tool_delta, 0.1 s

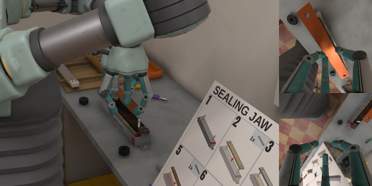R -10 489 924, 0 100 0, 88 0 48, 41, tips 0 -29 146, 25 14 146, -25 14 147. L -41 601 1201, -1 100 2, 90 0 44, 17, tips 0 37 146, 4 -4 147, -5 -4 145. Base. Camera 688, 2 44 90, 100 -4 0

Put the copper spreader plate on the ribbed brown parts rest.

R500500500500500500499t500500500i500499500m500500500 L566501500500500500523t500461480i459525450m537523455 B500500500
